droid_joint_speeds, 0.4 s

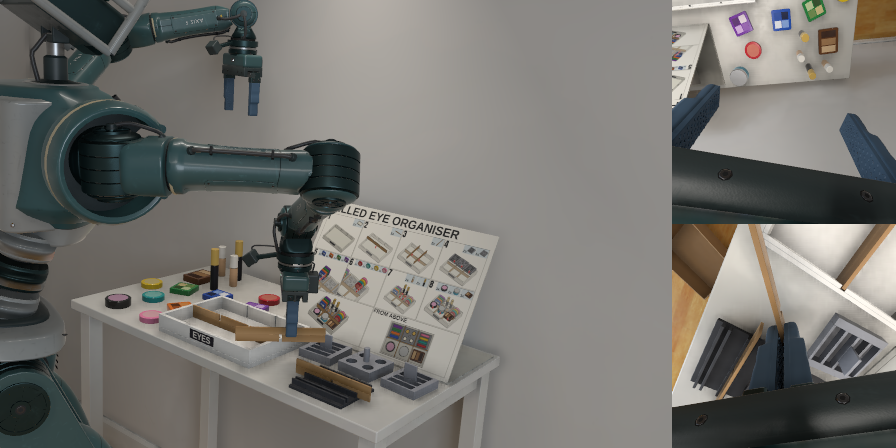R joints 93 36 -119 107 -95 63 -80, 415 -148 79, 0 0 -100, 47 88 0, 3. L joints 133 37 -117 70 -60 102 -152, 511 283 452, 0 0 -100, 0 100 0, 110. Torso joints 403. Base. Camera -296 -1292 604, 56 80 -23, 83 -56 7

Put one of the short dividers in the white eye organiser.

[-0.10, -0.64, 0.17, -0.35, 0.12, 0.09, -0.91, 1.00, 0.00, 0.00, 0.00, 0.00, 0.00, 0.00, 0.00, 0.00, 0.000, 0.000, 0.000, 0.000]
